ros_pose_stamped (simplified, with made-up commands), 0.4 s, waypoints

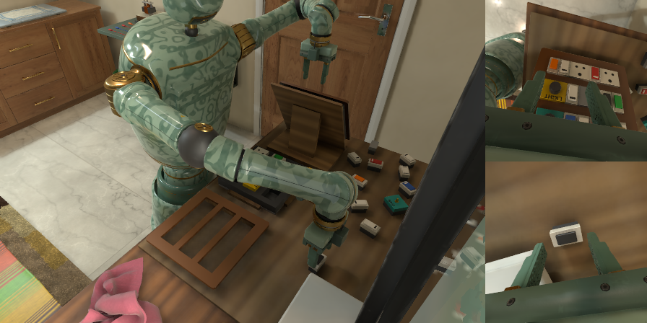R 686 -207 76, 0 1 -100, 8 100 1, 57. L 381 318 241, 0 0 -100, 100 0 0, 57. Base. Camera 814 -682 740, -46 62 -64, 80 60 -1
right_pose: {position: {x: 0.6863, y: -0.2071, z: 0.0755}, orientation: {x: 0.041, y: 0.999, z: 0.003, w: 0.001}}
right_gripper: {position: 0.0573}
left_pose: {position: {x: 0.3812, y: 0.3184, z: 0.2411}, orientation: {x: -0.707, y: -0.707, z: 0.000, w: 0.003}}
left_gripper: {position: 0.0568}
base: {forward: 0.0000, left: 0.0000, turn_left: 0.000}

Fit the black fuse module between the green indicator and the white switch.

right_pose: {position: {x: 0.6858, y: -0.2059, z: 0.0448}, orientation: {x: 0.041, y: 0.999, z: -0.001, w: 0.000}}
left_pose: {position: {x: 0.3806, y: 0.3186, z: 0.2414}, orientation: {x: -0.708, y: -0.706, z: -0.001, w: 0.002}}
